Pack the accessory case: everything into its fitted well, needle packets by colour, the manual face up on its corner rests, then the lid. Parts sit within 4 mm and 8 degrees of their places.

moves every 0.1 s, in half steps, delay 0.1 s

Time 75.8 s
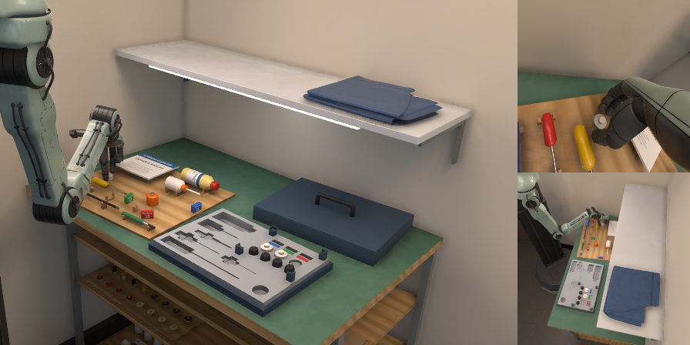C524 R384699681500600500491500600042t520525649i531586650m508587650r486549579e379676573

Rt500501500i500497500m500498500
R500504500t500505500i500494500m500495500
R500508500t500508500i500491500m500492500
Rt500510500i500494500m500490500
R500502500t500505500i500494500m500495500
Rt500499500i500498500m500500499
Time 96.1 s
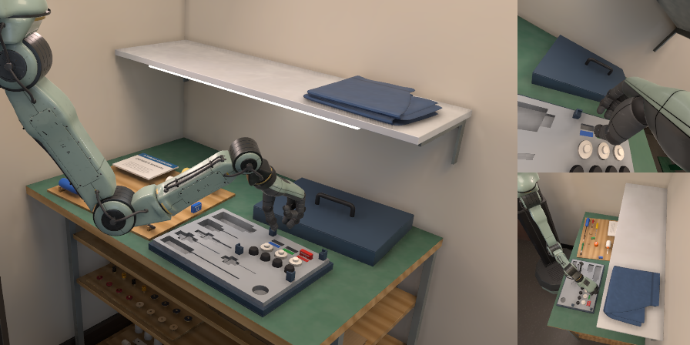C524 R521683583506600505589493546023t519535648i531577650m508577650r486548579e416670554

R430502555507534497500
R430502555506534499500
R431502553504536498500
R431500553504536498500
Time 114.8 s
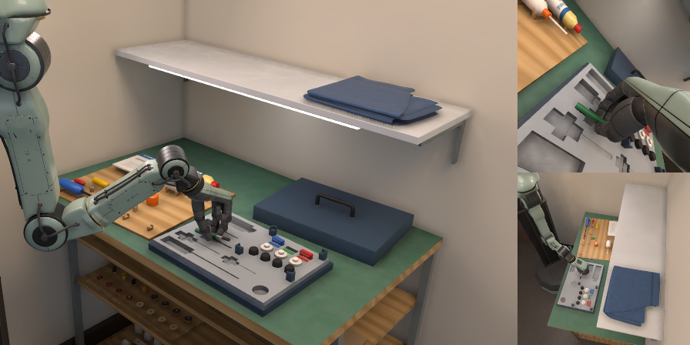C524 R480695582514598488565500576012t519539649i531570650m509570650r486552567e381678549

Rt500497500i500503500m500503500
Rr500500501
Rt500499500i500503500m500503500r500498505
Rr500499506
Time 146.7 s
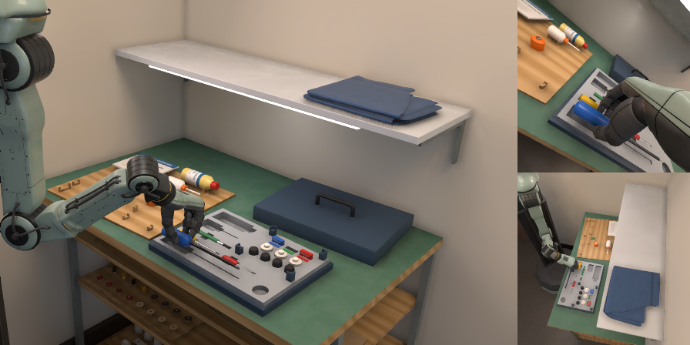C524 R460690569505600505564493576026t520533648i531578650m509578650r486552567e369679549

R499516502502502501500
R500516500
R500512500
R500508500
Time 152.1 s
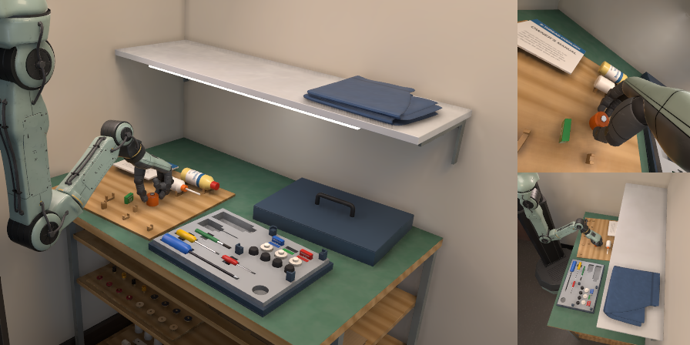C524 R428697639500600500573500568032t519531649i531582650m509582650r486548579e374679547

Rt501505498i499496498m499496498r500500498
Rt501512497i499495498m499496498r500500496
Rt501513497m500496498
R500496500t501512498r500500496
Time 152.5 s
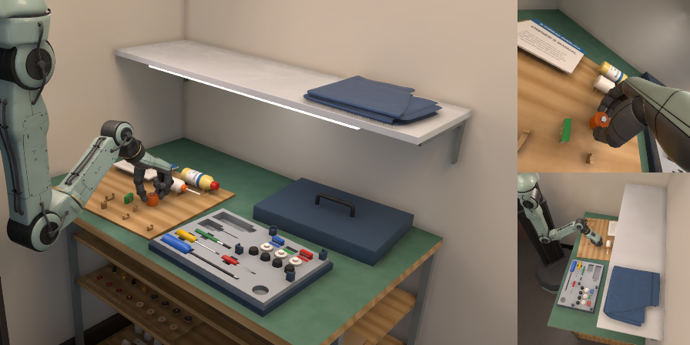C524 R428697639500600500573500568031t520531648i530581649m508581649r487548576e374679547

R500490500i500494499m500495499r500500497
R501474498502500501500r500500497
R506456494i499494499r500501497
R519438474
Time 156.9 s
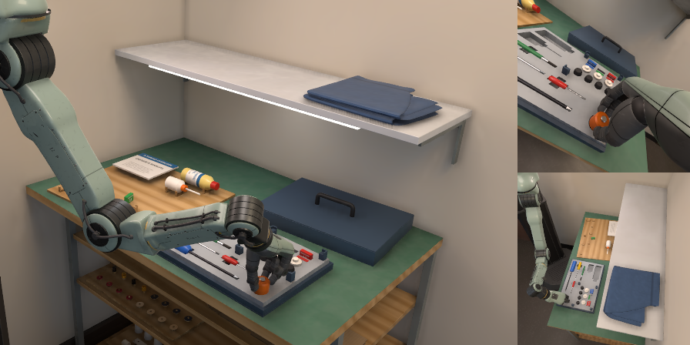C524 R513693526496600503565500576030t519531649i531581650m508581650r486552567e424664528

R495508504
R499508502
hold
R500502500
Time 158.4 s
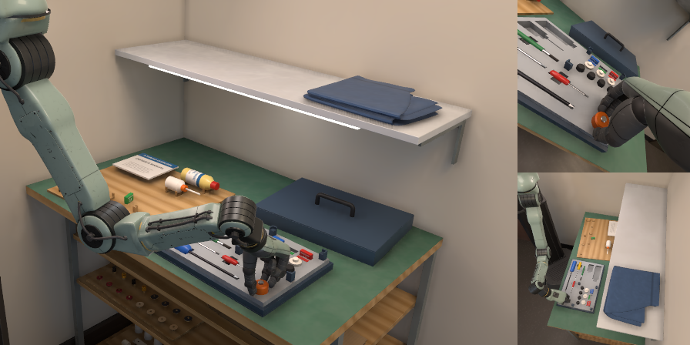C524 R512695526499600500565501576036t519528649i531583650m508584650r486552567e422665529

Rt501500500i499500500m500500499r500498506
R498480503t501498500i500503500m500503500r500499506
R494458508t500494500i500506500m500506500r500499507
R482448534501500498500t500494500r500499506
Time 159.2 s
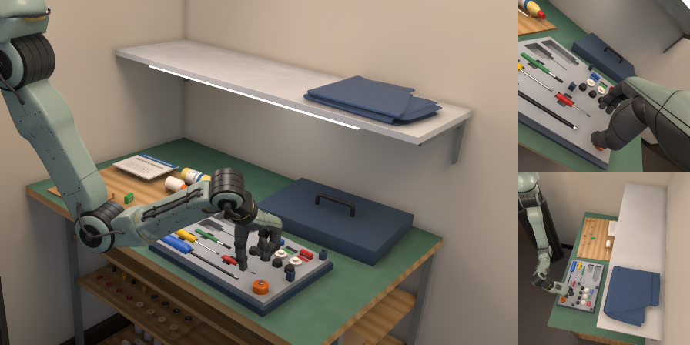C524 R506684538501600502564498576053t519520649i531592650m508592650r487548579e418668534

R449502598506496499500
R449502598506496499500
R450500597506498499500
R450500597506498499500
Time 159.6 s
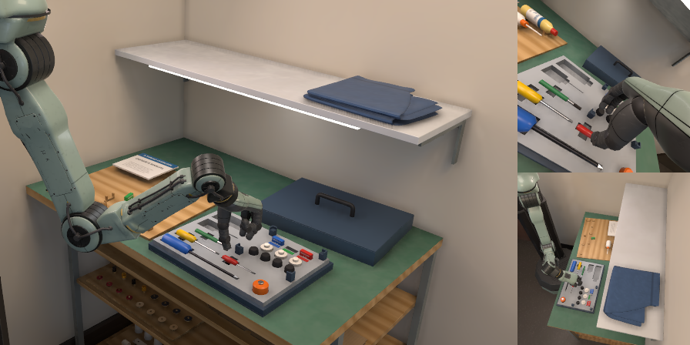C524 R494684563503600504563495578053t519520649i531592650m508592650r487548580e404674545

R450500597504498498500
R449502598504498498500
R449500598507498497500
R449500596507498497500
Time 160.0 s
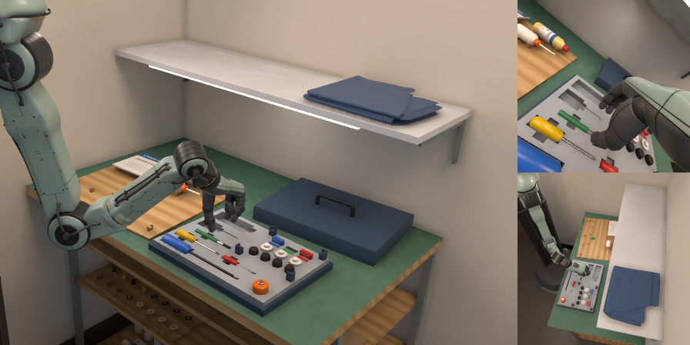C524 R484684582504600506562493578053t519520649i531592650m508592650r487548580e395677549

R449500596505496496500
R450500597505496496500
R450500597507498497500
R450502597506498499500
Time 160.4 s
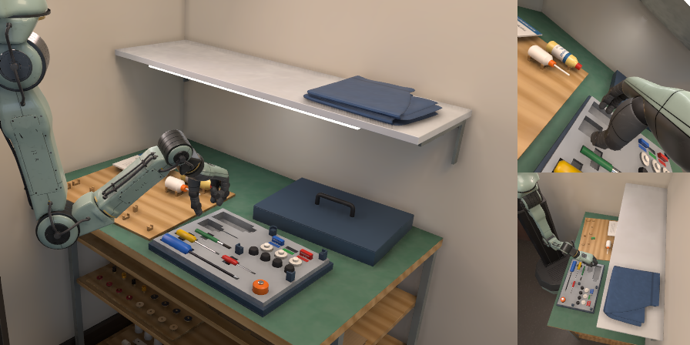C524 R472683606507599509560488579053t519520649i531592650m508592650r487548580e385678552

R450500597506498499500
R450500597507498497500
R450500597505498496500
R450500597505498496500
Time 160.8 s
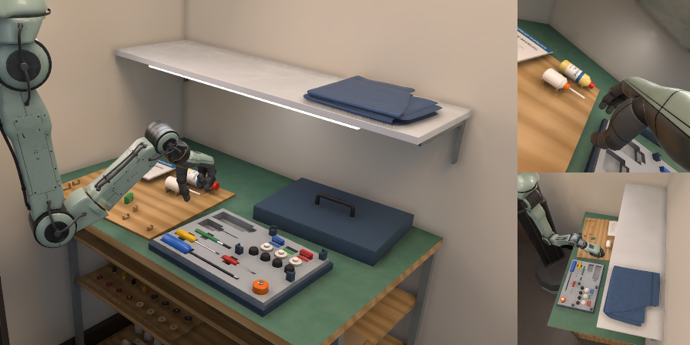C524 R462684625508599512559485579053t519520649i531592650m508592650r487548580e382678553

R451500599507496497500
R450502597507496497500
R454502592
R465508571504498498500
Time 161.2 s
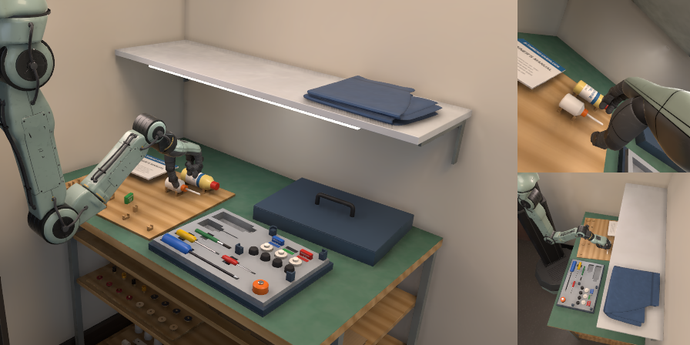C524 R451684647511598515557481580053t519520649i531592650m508592650r487548580e382678557

R479518543
R491516521
hold
hold
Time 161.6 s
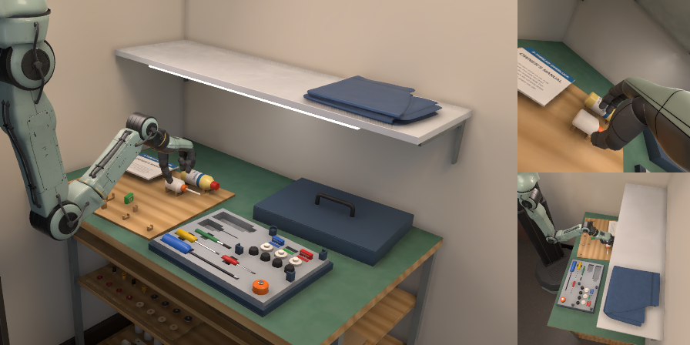C524 R445686658512598516556480580053t519520649i531592650m508592650r487548580e382678560

hold
R500502500
R497506505
R485516519502502501500
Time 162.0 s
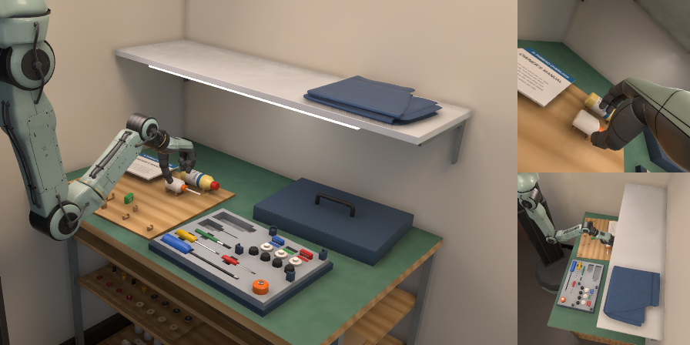C524 R445687658512598517556480580053t519520649i531592650m508592650r487548580e382678560

R480528527
R486538517
R496534507
R500520500
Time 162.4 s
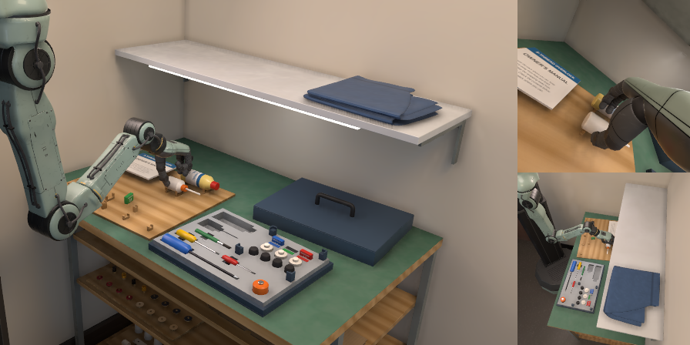C524 R442693662511598517557480580053t519520649i531592650m508592650r487548580e381678559

hold
hold
R500504500t500501500i500499500m500499500
R500508500t500505500i500495500m500496500
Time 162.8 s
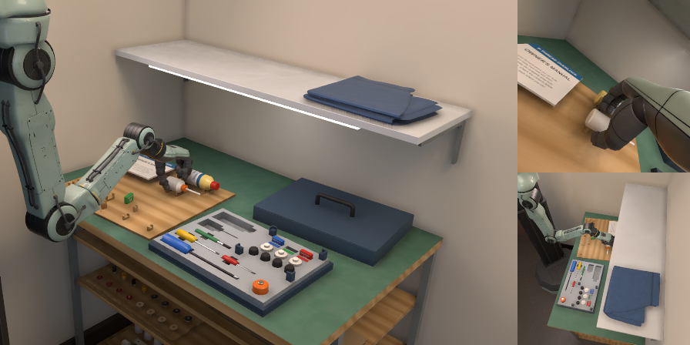C524 R442695662511598517557479580053t519520649i531592650m508592650r487548580e380678558

R500506500t500508500i500492500m500492500
Rt500511500i500490500m500490500
Rt500504500i500495500m500495500
Rt500500499i500499500m500500499
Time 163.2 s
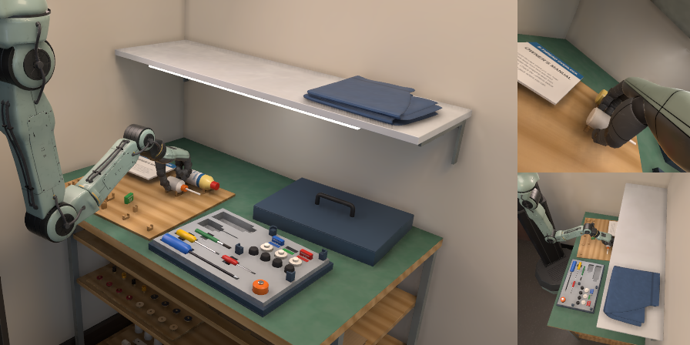C524 R442696662511598517557479580039t519527649i531585650m508585650r487548580e380678558

Rt501506498i500498499m500498499r500500499
Rt501513497i499495498m500495498r500500496
Rt501516497i499493498m500493498
Rt501514497r500500496
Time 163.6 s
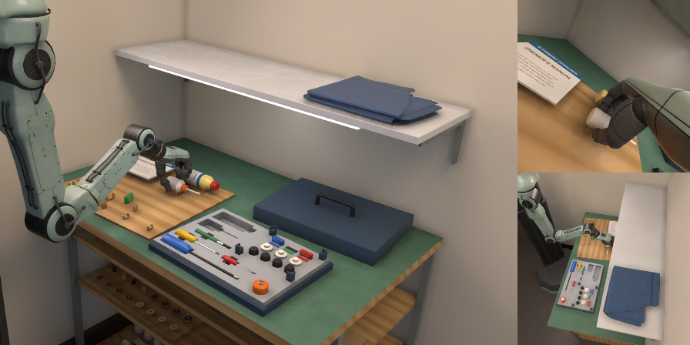C524 R442696662511598517557479580037t520528648i530584650m508584649r487548577e380678558

Rt501514497i499493499r500500497
R500494500r500500497
R501474498r500501497
R506454492r500501497
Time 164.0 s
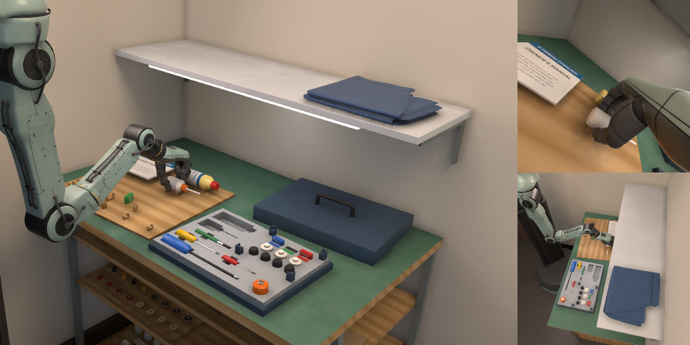C524 R442696662511598517557479580036t520528648i530584650m509584649r487548573e380678558

R518440469497502501500
R532438444495504504500r500501497
R544458423494504506500
R552484410491502506500
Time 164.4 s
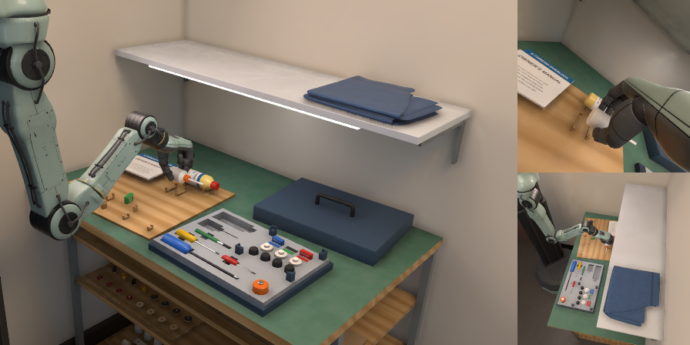C524 R446684656511598516558481579036t520528648i530584650m509584649r487550570e383678560

R556498405491502506500r500502499
R556500405491504506500
R555500407491504506500
R556500405491504506500
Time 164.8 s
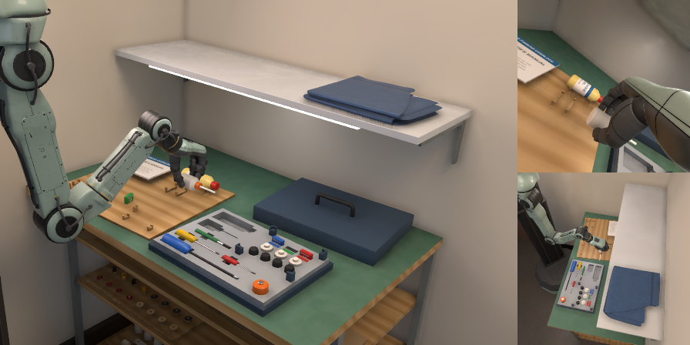C524 R458682635507599511561487578036t520528648i530584650m509584649r487552568e385678557

R556500405489504505500
R556502405489504505500
R552512410491504506500
R547522418491504506500
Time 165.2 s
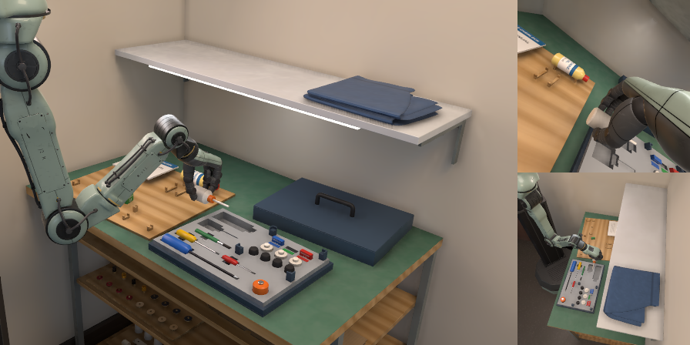C524 R469682614503600505563495577036t520528648i530584650m509584649r487552568e390677556

R531532446
R514538476
R503528495
hold
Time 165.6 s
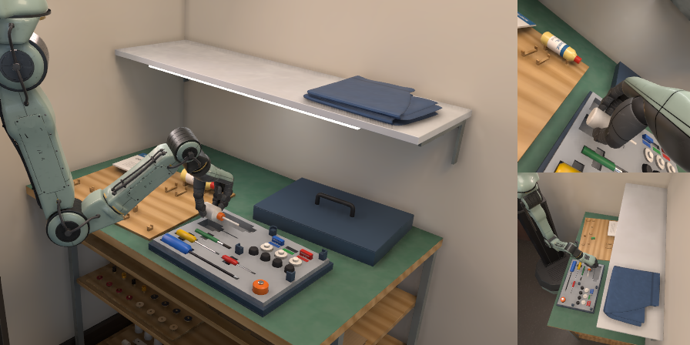C524 R476688602500600502564499577036t519528648i530584650m509584649r487552568e391677553

R500500500
hold
hold
R500500500
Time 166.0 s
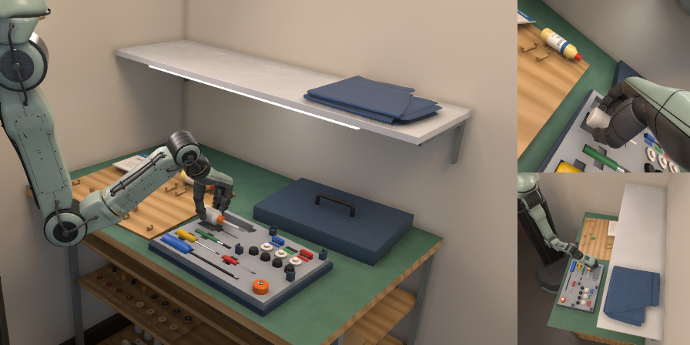C524 R476689602500600501564499576036t519528648i530584650m509584649r487552568e391677553

R500502500
R500508500499502502500
R498516499
R498518499
R498518499
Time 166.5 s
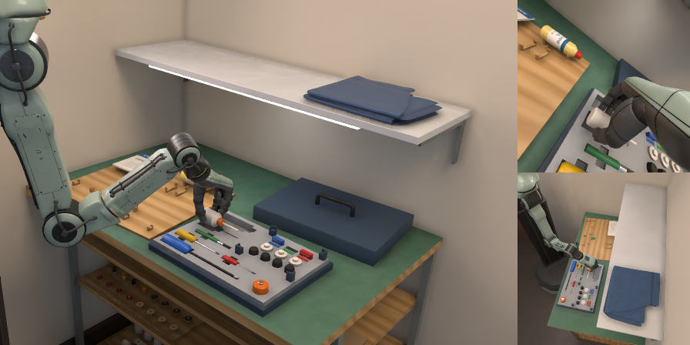C524 R476692602499600500565500576036t519528648i530584650m509584649r487552568e389677553

R496512502
R495504504
R496500502
hold
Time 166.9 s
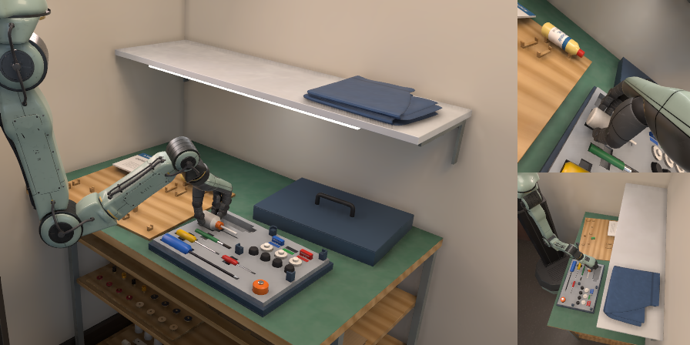C524 R475694602499600500565500576036t519528648i530584650m509584649r487552568e388678553

hold
R500506500t501510498i500494499m499495499
R500512500t500503500i500498500m500498500
Rt500499500i500501500m500501500
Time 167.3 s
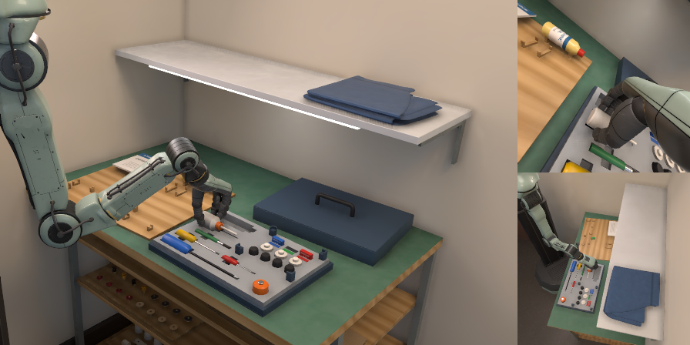C524 R475695602499600500565500576037t519528648i531584650m508584650r487552568e388678552

R500502500
Ri500501500m500501500
Rt500499500i500501500m500501500
Rt500497500i500503500m500503500
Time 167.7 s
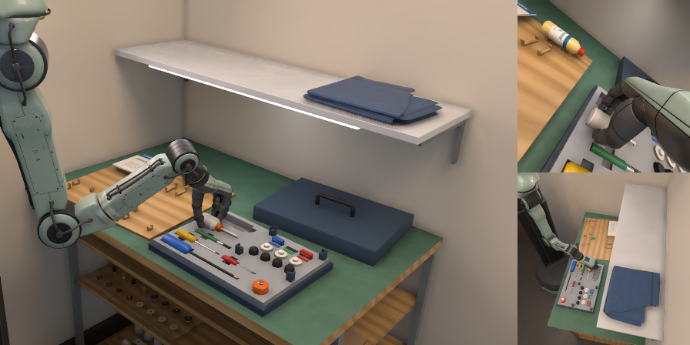C524 R475695602499600501565500576040t519526648i530585650m508585650r487552568e387678552

Ri500504500
Rt500501500i500501500m500500499
R501484503t500498500i500503500m500502500r500500501
R500462507t500494500i500507500m500506500r500498505
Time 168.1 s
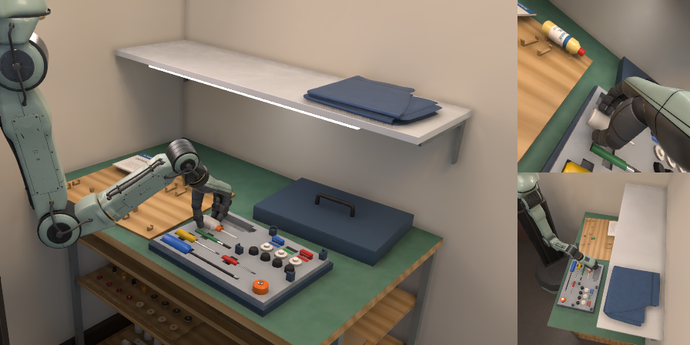C524 R475694602499600501565500576044t519525648i530588650m508588649r487552568e388678553

R497448529t500493500m500507501r500497508
R491446557500498500500m500505500r500497508
R486464579500496500500r500499506
R484486593500496500500m500501500
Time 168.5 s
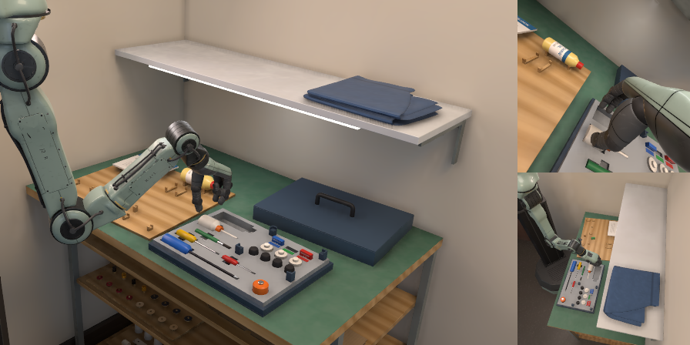C524 R474684611500600500565500576057t519518648i530595650m508594650r487549577e393677556

R484496600500496500500t500499500r500500502
R484498600500496500500
R484500600502496501500
R484500600503496499500
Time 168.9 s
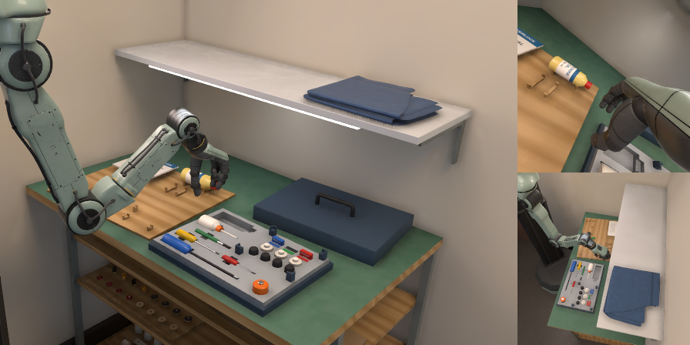C524 R471684633499600499562501578058t519517648i531595650m508595650r487548579e398675564

R483500599501496498500
R483500599501496498500
R484500597503496499500
R485500591503496499500
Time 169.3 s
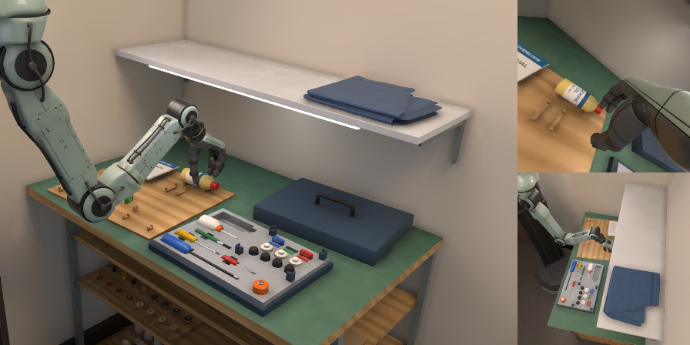C524 R467684655500600499560501580059t519517648i531595650m508595650r487548579e401672575

R490504570
R494510546
R497508522
R500502507502498501500
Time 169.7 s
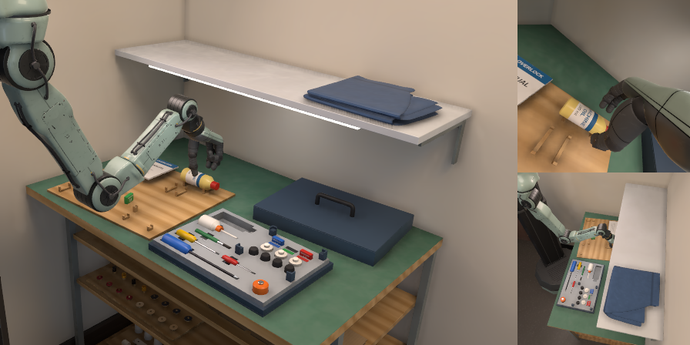C524 R465685669500600499559501581059t519517648i531595650m508595650r487548579e403668583

hold
hold
hold
R492508509501500498500
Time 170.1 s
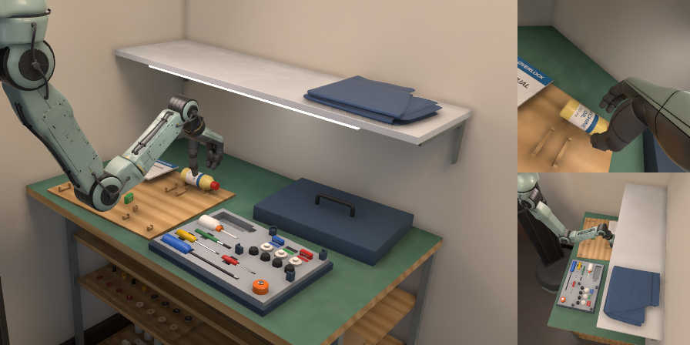C524 R465685669499600500558501581059t519517648i531595650m508595650r487548579e403668583

R486516517
R485526519
R487532516
R492532509
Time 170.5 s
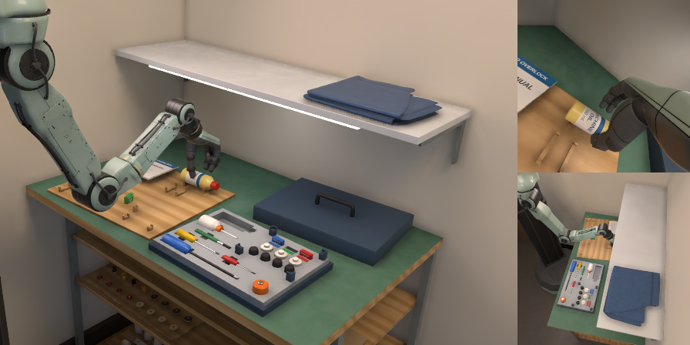C524 R462689672500600500558500581059t519517648i530595650m508595650r487548579e402669583

R499524502
R501512498
hold
hold
